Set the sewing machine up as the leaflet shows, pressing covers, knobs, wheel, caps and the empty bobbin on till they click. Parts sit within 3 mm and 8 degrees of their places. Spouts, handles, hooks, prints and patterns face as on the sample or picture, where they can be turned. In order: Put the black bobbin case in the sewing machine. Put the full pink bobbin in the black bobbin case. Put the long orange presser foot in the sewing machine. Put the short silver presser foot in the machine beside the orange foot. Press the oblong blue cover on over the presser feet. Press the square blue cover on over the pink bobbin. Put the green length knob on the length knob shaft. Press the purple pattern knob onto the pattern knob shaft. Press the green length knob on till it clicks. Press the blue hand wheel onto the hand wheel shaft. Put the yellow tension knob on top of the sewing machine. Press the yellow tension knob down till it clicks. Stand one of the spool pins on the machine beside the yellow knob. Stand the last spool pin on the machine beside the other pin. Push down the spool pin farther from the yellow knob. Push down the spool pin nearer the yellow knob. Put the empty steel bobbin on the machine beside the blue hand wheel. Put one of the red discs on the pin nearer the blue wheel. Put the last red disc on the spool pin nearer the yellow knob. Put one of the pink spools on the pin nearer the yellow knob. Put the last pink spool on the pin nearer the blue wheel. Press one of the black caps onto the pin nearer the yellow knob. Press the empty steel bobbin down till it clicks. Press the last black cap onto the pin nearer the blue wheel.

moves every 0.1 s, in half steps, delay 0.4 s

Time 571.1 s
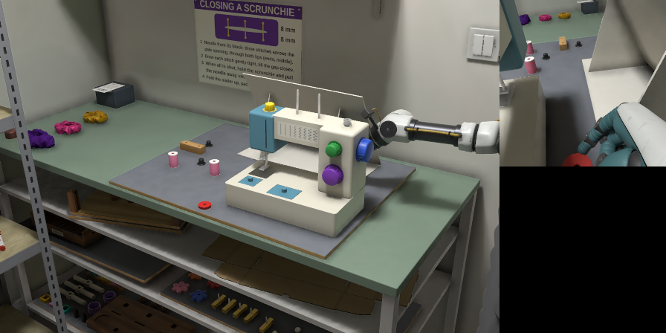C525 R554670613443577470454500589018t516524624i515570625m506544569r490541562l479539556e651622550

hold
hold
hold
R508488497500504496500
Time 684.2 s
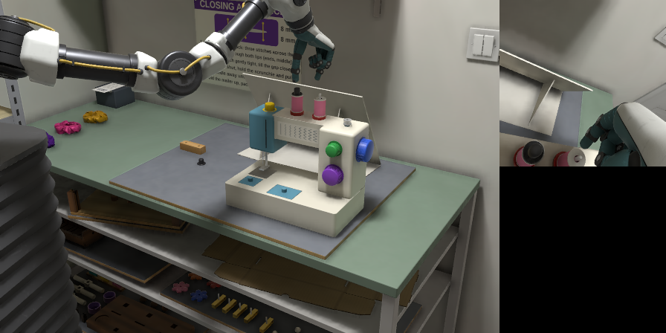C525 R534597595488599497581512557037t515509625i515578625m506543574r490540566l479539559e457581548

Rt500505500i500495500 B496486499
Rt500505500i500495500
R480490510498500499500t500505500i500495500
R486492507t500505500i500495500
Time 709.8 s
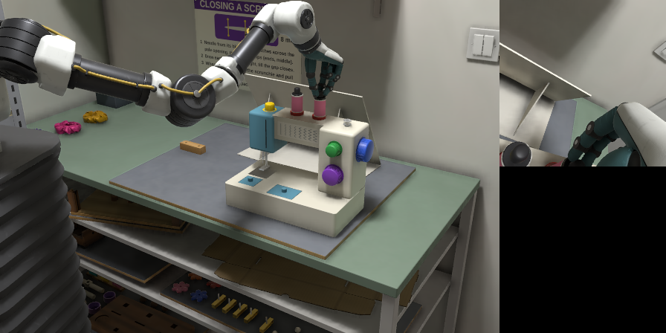C525 R542607596500600501577499564008t515534625i524556625m506558625r490542557l478541552e464591536

R504500502500500500500
hold
hold
Rt501507498i499496499
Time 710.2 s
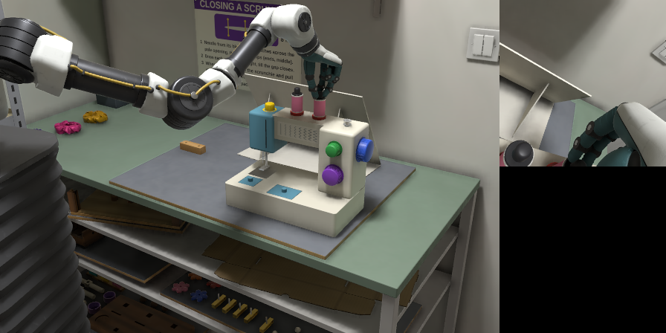C525 R541608596502600502577497564007t514534625i524555625m506557625r490542557l478541552e464592535

hold
hold
R494502499
R496502500
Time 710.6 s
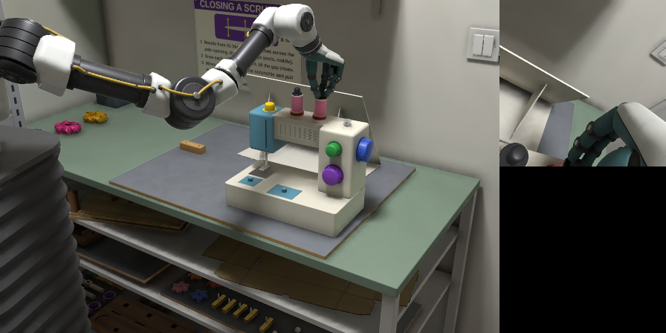C525 R543608596502600502577497564008t515534625i524556625m506558625r490542557l478541552e464592535

R494502499497500501500
R493506501496500505500
R491506500495500506500
R491508500496500505500
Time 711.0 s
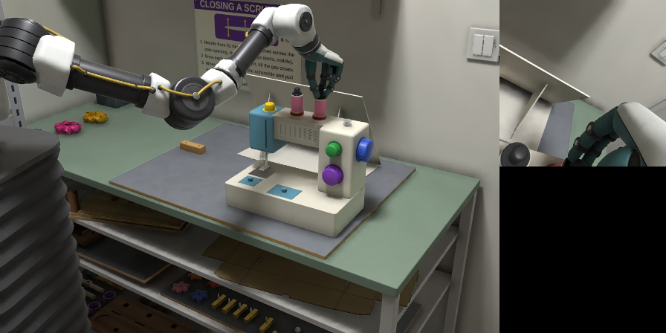C525 R542608596502600502577497564008t515534624i524556626m506558625r490542557l478541552e464592535

hold
hold
R497508496
hold
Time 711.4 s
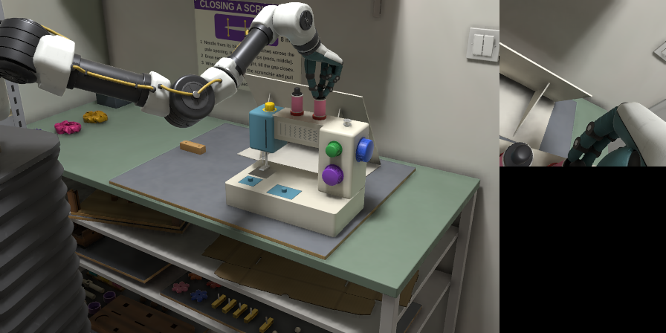C525 R541607596500600501577499564008t515534624i524556626m506558625r490542557l478541552e464592536

hold
R496504498
R496500498t500505499i499497499m500497500
R496498498t500502500i500499500m500499500
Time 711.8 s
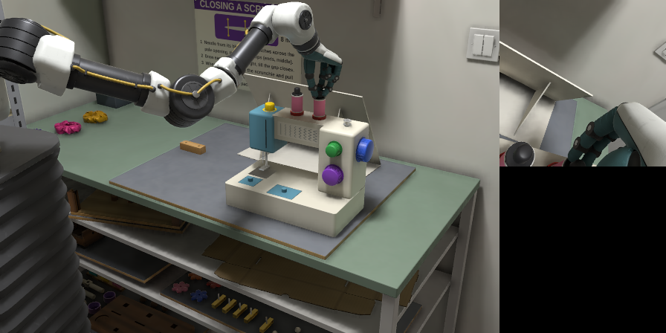C525 R541607596500600500577500564008t515534624i524556626m506558625r490542557l478541552e464592536

R496496498t500499500i500501500m500501500
R496496498t500497500i500504500m500504500
Rt500495500i500506500m500505500
Rt500493500i500510500m500508500r500499504l500498502
Rt500497500i500507500l501498503
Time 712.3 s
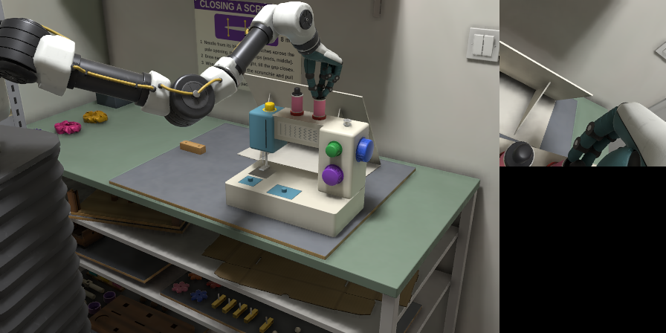C525 R541607596500600500577500564008t515533625i524556626m506558625r490542557l478541552e464591537

Rm501504500l500499505
Rm501500500r500498504
Rl500500503
Ri500499500m500499500r500499503
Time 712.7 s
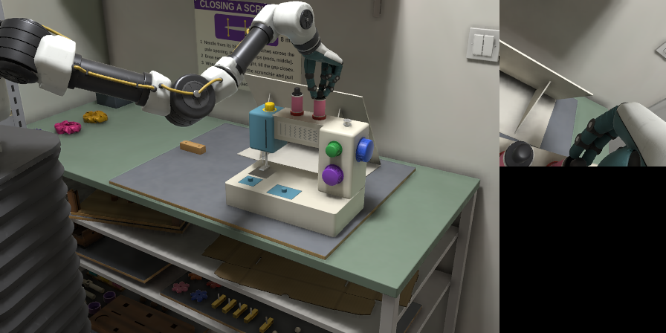C525 R541607596499600499577501564019t515528625i524562626m506563625r490542558l478541553e464591537

Rr500500502l501500502
hold
Rr500501501
hold
